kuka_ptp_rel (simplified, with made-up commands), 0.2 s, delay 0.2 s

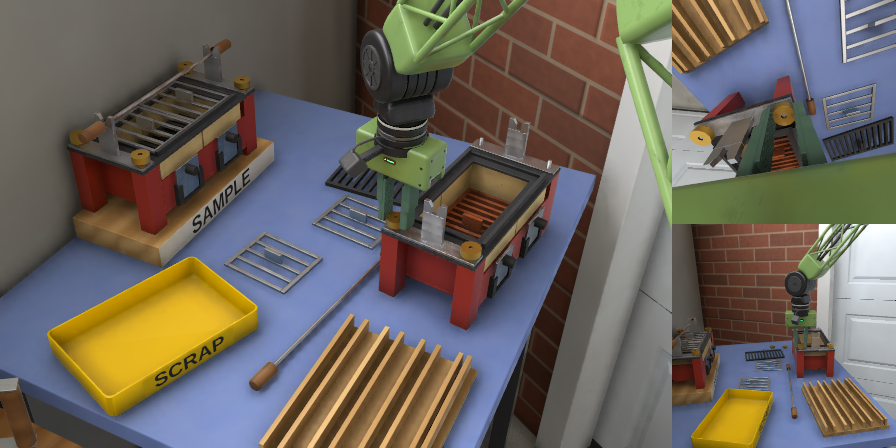R joints -1 38 100 0 42 60, 867 19 124, 0 0 -100, 85 52 0, 25. Torso joints 560. Base. Camera 65 416 797, 74 -29 -60, -35 -94 1

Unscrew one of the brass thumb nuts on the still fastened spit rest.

PTP_REL {A1 0.01, A2 -0.01, A3 0.02, A4 0.06, A5 -0.06, A6 -17.92}
GRIP(0.0)
